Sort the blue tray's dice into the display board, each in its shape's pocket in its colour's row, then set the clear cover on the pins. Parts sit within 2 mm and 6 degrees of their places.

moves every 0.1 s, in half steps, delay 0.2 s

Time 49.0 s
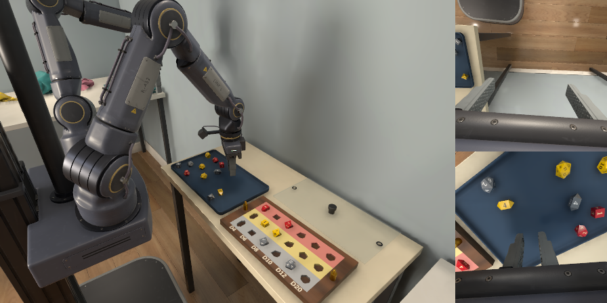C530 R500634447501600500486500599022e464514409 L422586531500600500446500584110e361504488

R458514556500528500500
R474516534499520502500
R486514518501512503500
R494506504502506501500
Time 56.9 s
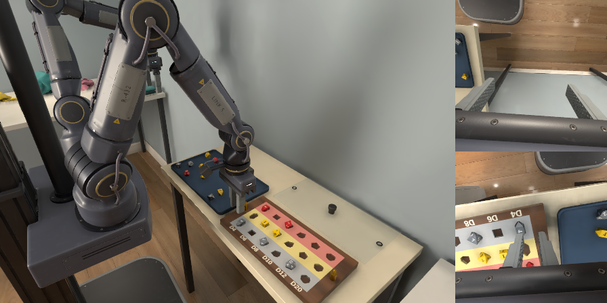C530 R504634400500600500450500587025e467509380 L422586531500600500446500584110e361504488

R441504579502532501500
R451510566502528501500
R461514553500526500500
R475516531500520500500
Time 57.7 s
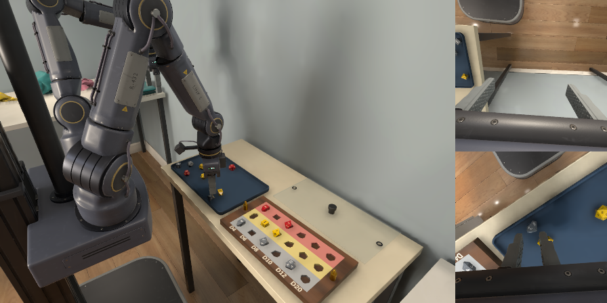C530 R486637425501600499487501599025e459509402 L422586531500600500446500584110e361504488

hold
R498518499
R498536499
R498532499
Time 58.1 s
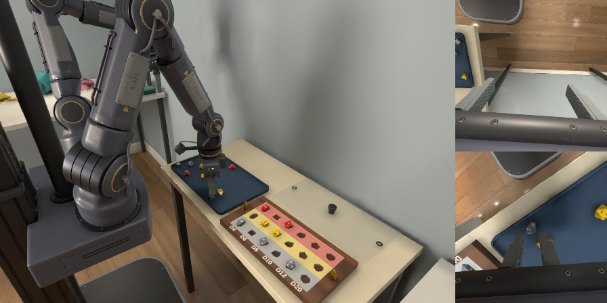C530 R485638425500600500488500599025e459509402 L422586531500600500446500584110e361504488

R501518498
R501508498
R499502497
hold
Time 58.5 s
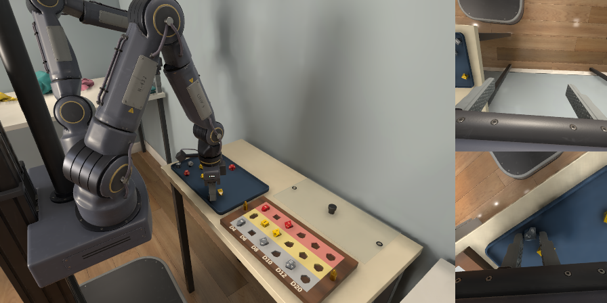C530 R485644426500600500488500599025e463513407 L422586531500600500446500584110e361504488

R498498499500500500476
hold
hold
hold
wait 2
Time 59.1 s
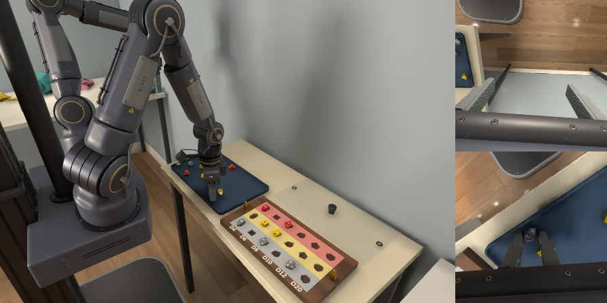C530 R485645426500600500488500599025e464513407 L422586531500600500446500584110e361504488

R499498497
R499486497
R499472497
R502458495500498500500
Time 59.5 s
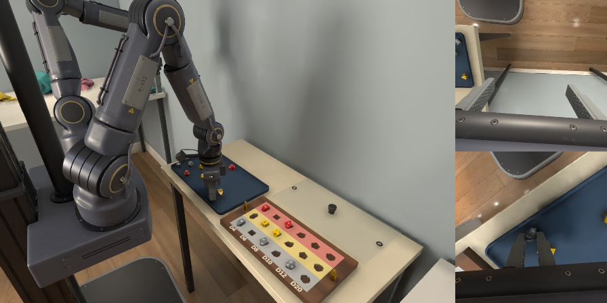C530 R485644425500600500488500599017e464513407 L422586531500600500446500584110e361504488

R508452488500496500500
R519454471500492500500
R535464452500488500500
R549480434500488500500
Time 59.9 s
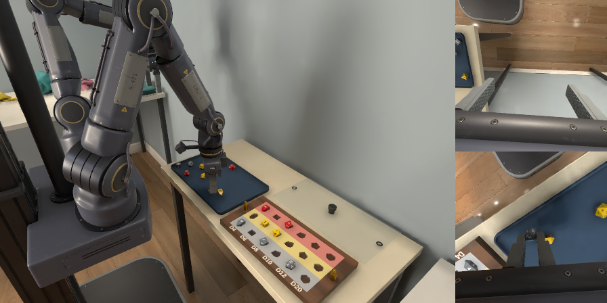C530 R487635424500600500486500599017e459508400 L421586531500600500446500584110e361504488

R557494422500488500500
R558500419500488500500
R560500419498486499500
R560500419498486499500
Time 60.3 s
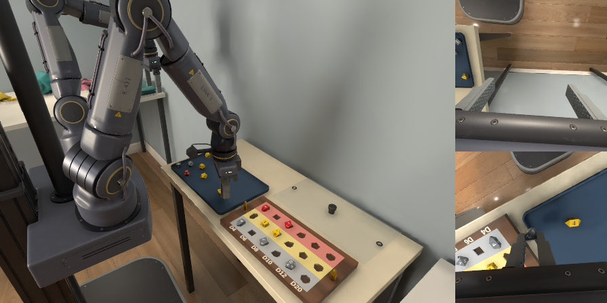C530 R496632411500600501478499597017e462507388 L422586531500600500446500584110e361504488

R560498419500488500500
R558498419500488500500
R557500420499488497500
R560502419499488497500
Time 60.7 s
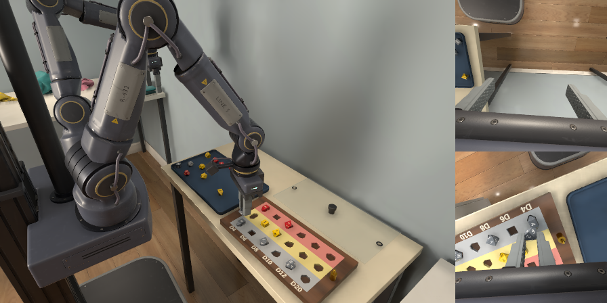C530 R511632392499600500467499594017e468509378 L422586531500600500446500584110e361504488

R560504419500488500500
R551510431500488500500
R537514446500488500500
R524514467498492499500
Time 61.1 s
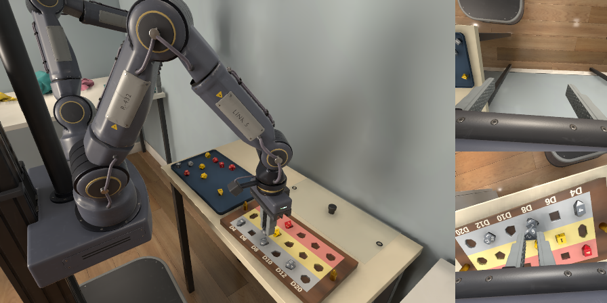C530 R523632377500600500459500591017e474513372 L422586531500600500446500584110e361504488

R512512483499496497500
R503506493501498498500
hold
hold
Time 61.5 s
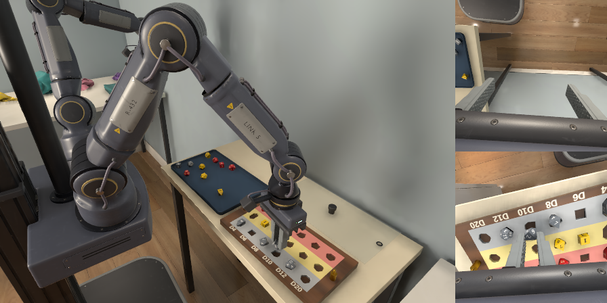C530 R529636368500600500453500588017e479517369 L422586531500600500446500584110e361504488

hold
R500510500
R500522500500502500500
R500528500
R500528500
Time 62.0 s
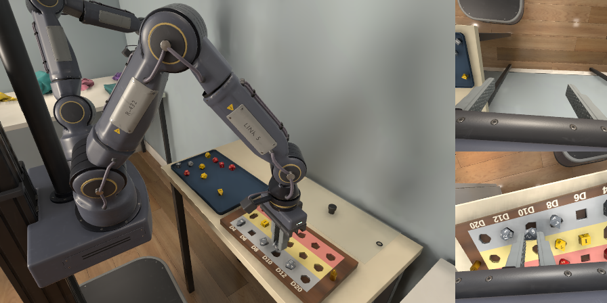C530 R529636368500600500453500588017e480517369 L422586531500600500446500584110e361504488

R497520501
R497508501500500500510
R498502499500500500507
R498500499
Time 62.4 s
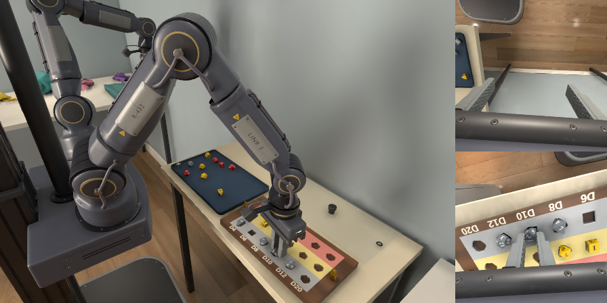C530 R530642368500600500454500589017e483520370 L422586531500600500446500584110e361504488

hold
hold
hold
R498496499
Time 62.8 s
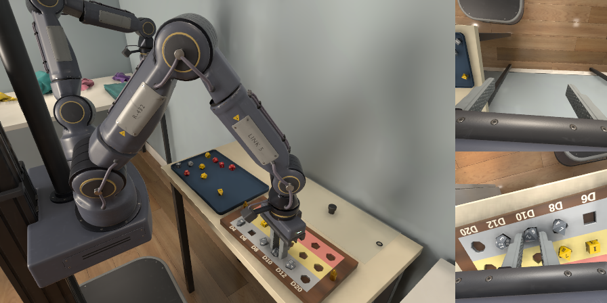C530 R530643368500600500454500589024e484521370 L422586531500600500446500584110e361504488

R498484499
R497470501
R498458505
R494456513500502500500
R487470534500504500500
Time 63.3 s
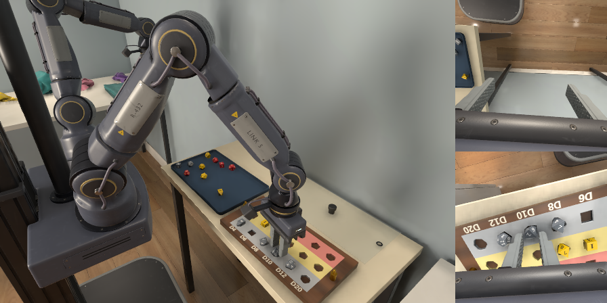C530 R529640368500600500454500589024e482519370 L422586531500600500446500584110e361504488

R477490557500506500500
R470498581500506500500
R465498594500504500500e488490552
R461498601500504500500e485490557
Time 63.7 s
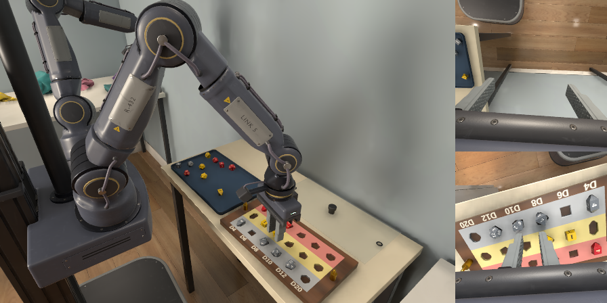C530 R527634376500600500457500590024e477515372 L422586531500600500446500584110e361504488

R463500602500506500500e488494552
R463500602500506500500
R461500601500504500500
R461498601500504500500
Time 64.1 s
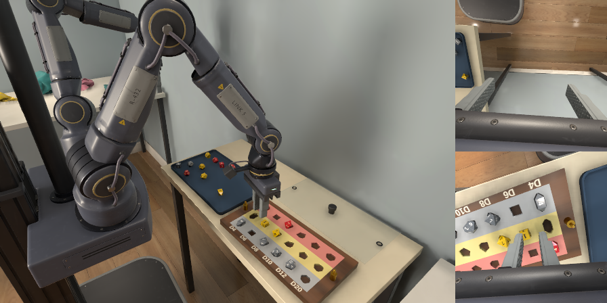C530 R520634394500600500459500591024e474513383 L422586531500600500446500584110e361504488

R462498599502506501500
R463498602502506501500
R465500598500504500500
R464498600500504500500
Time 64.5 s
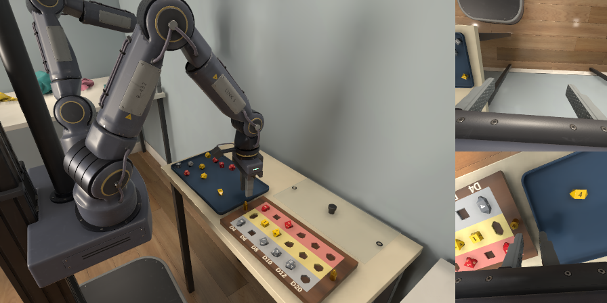C530 R511634420500600500464500593024e470513395 L422586531500600500446500584110e361504488

R461498601502506501500
R462498599
R465500598501504498500
R464502600501506498500
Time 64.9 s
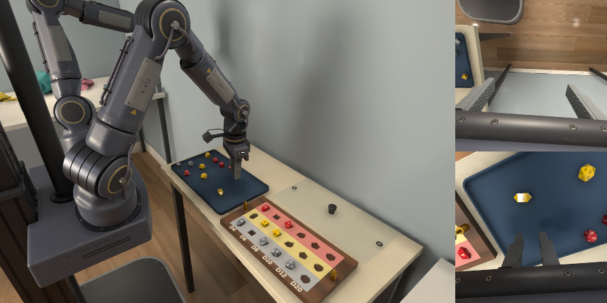C530 R503634442500600500468500595024e466515409 L422586531500600500446500584110e361504488

R463504597502506501500
R470510583502504501500
R476514564500504500500
R484516541
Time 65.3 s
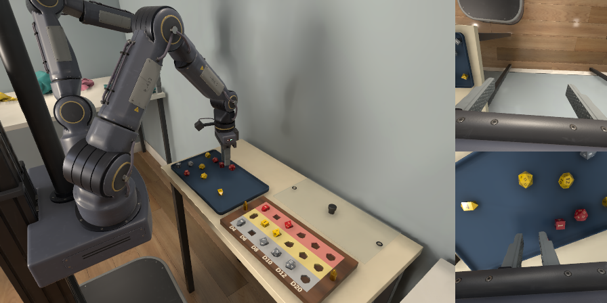C530 R496634461500600500471500596024e460519422 L421586531500600500446500584110e361504488

R492512518503502499500
R498508505
hold
hold
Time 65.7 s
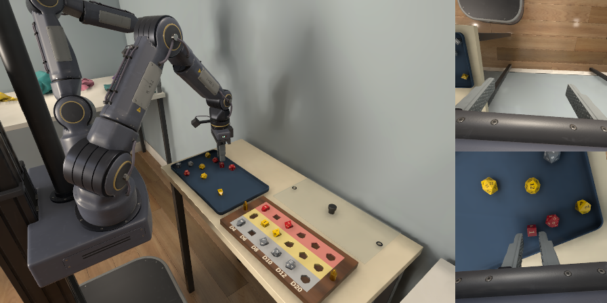C530 R491637474500600499473501596024e458524429 L421586531500600500446500584110e361504488

R499498497
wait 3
R502498496
hold
hold
R499498497
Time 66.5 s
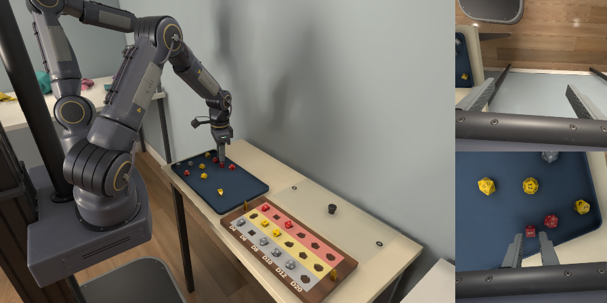C530 R491638474500600500474500596024e458524429 L421586531500600500446500584110e361504488

hold
R499508497
R499528497
R499534497
R499524497
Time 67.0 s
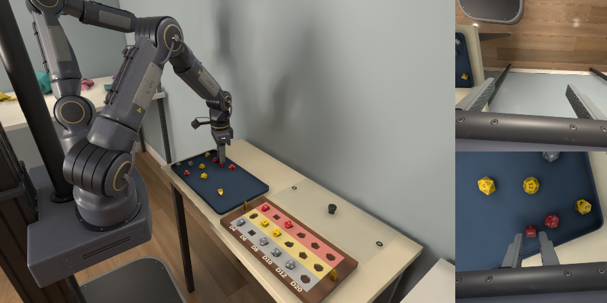C530 R492639474500600500474500596024e459524429 L421586531500600500446500584110e361504488

R499514497
hold
hold
R498498499500500500476
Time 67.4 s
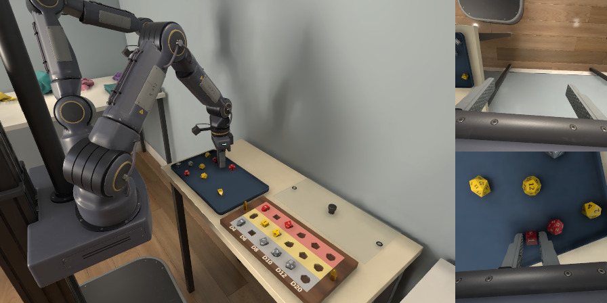C530 R491645474500600500474500596024e460527432 L421586531500600500446500584110e361504488

hold
hold
hold
hold
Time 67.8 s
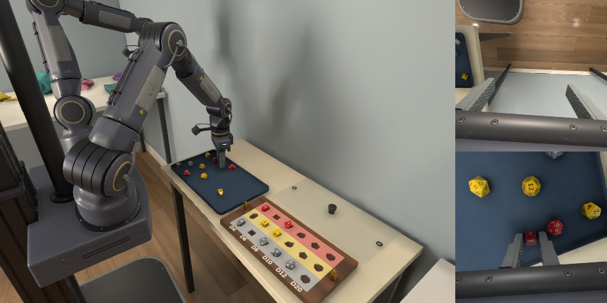C530 R491645474500600500474500596024e460527432 L421586531500600500446500584110e361504488

hold
R499496497
R499484497
R502470496
R503458493500498500500
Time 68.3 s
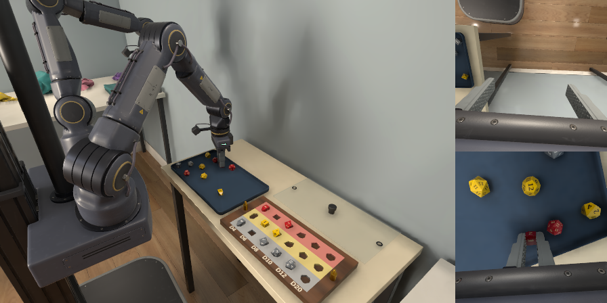C530 R491645474500600500474500596015e460527432 L421586531500600500446500584110e361504488

R507452485500496500500
R516454468500492500500
R528462447500490500500e507474459
R540480426500488500500
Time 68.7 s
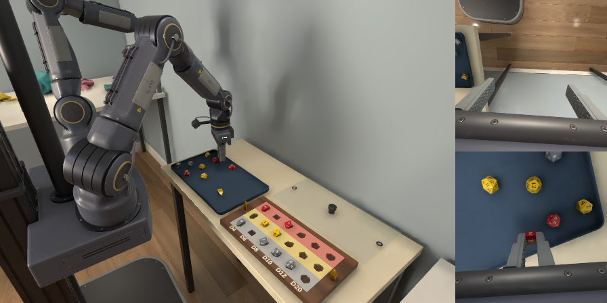C530 R492636473500600500472500596015e459523427 L421586531500600500446500584110e361504488

R545494415499488502500
R550498406500488500500
R550500406500488500500
R550500408500488500500
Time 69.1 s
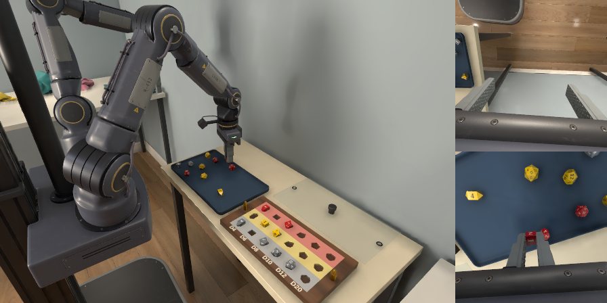C530 R500632458500600500464500593015e463518417 L421586531500600500446500584110e361504488

R550498408498488499500
R549498410498488499500
R549498410500488500500
R548500407500488500500
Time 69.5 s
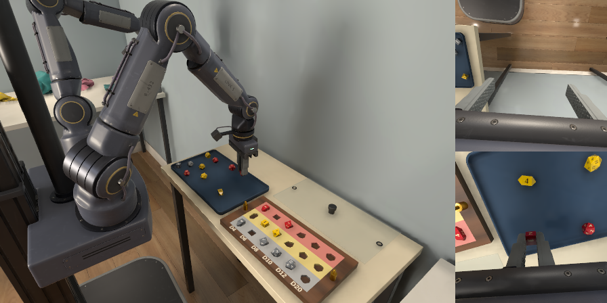C530 R510632441500600500456499590015e470516405 L422586531500600500446500584110e361504488

R547500409500488500500
R549500410500488500500
R547504414498488499500
R540508426498490499500
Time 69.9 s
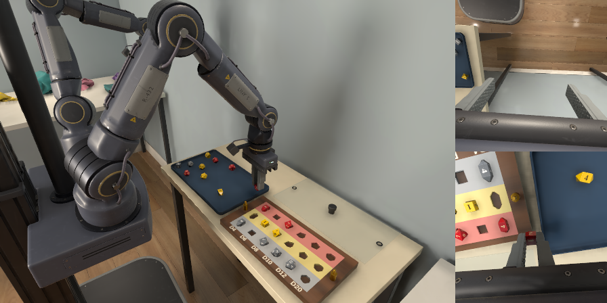C530 R523632419500600500447499585015e476516393 L422586531500600500446500584110e361504488

R531514441500490500500
R522514461501492498500
R509512480
R501506492
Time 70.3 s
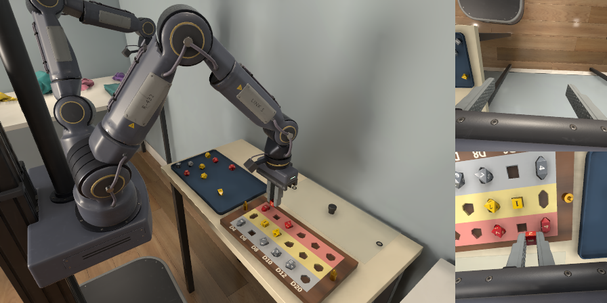C530 R531633404499600500441500581015e481518385 L422586531500600500446500584110e361504488

hold
R498500499500498500500
hold
R500498500500500500500
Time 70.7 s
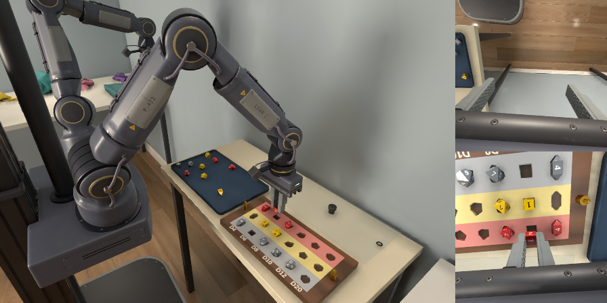C530 R533636400500600500439500579015e482519384 L422586531500600500446500584110e361504488

R499500502
R497510501
R497520501500502500500
R498526499
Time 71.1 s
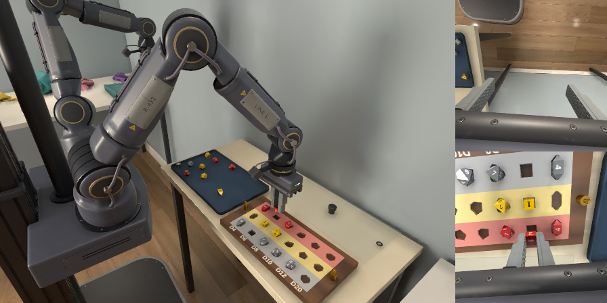C530 R533636400500600500438500579015e483520384 L422586531500600500446500584110e361504488

R498528499
R498518499
R498508499500500500510
R498502499500500500508
